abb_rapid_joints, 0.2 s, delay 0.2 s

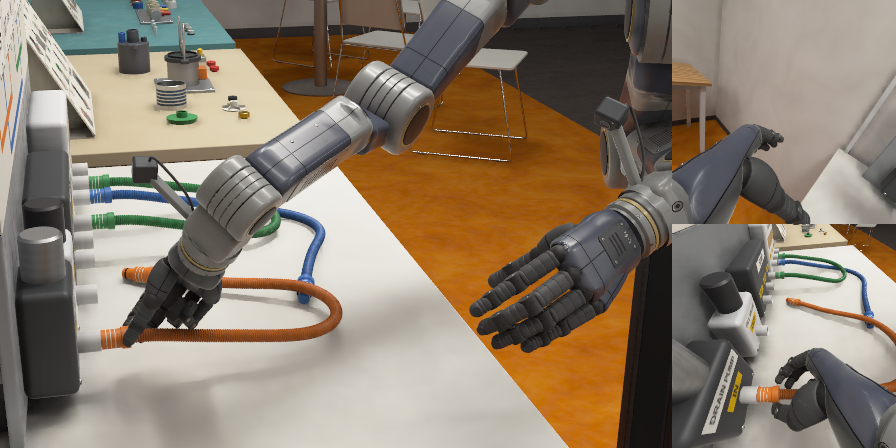R joints -33 63 -25 19 -15 -87 168, 629 31 73, 62 6 -78, -26 -93 -27, 26, tips 13 27 125, 25 67 126, 5 69 125, -10 42 60, -22 40 55. L joints 67 -43 7 139 66 -61 -7, 311 315 206, 76 -33 -56, -47 -87 -13, 96, tips 15 12 123, 21 -106 124, 4 -106 125, -13 -107 122, -28 -104 102. Torso joints 674. Base. Camera 673 1168 609, -23 -91 -34, -97 24 0
T_ROB_R: MoveAbsJ [-33.5,62.5,-25.5,19.3,-14.8,-87.3,168.2], vmax, fine, tool0;
T_ROB_R: g_MoveTo 25.5;
T_ROB_R: Set_thumb [13.0,27.2,124.8];
T_ROB_R: Set_index [25.3,66.7,125.7];
T_ROB_R: Set_middle [5.3,68.9,125.0];
T_ROB_R: Set_ring [-9.7,41.6,59.9];
T_ROB_R: Set_little [-21.6,40.1,54.9];
T_ROB_L: MoveAbsJ [66.7,-42.7,7.2,139.4,65.8,-60.8,-6.6], vmax, fine, tool0;
T_ROB_L: g_MoveTo 96.0;
T_ROB_L: Set_thumb [15.0,12.0,123.1];
T_ROB_L: Set_index [21.1,-105.6,124.2];
T_ROB_L: Set_middle [4.0,-106.2,125.3];
T_ROB_L: Set_ring [-12.6,-106.9,121.5];
T_ROB_L: Set_little [-28.2,-104.4,102.2];
Set_torso [673.6];
Set_base [0.0,0.0,0.0];

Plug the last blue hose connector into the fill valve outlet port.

T_ROB_R: MoveAbsJ [-30.9,55.8,-26.5,37.4,-16.2,-97.8,165.1], vmax, fine, tool0;
T_ROB_R: g_MoveTo 59.4;
T_ROB_R: Set_thumb [15.6,8.8,124.3];
T_ROB_R: Set_index [23.7,83.9,125.7];
T_ROB_R: Set_middle [6.9,83.4,125.7];
T_ROB_R: Set_ring [-9.7,41.0,64.5];
T_ROB_R: Set_little [-20.8,38.6,59.3];
T_ROB_L: MoveAbsJ [66.6,-42.7,7.2,139.6,65.6,-60.8,-6.4], vmax, fine, tool0;
Set_base [-0.2,0.0,0.0];
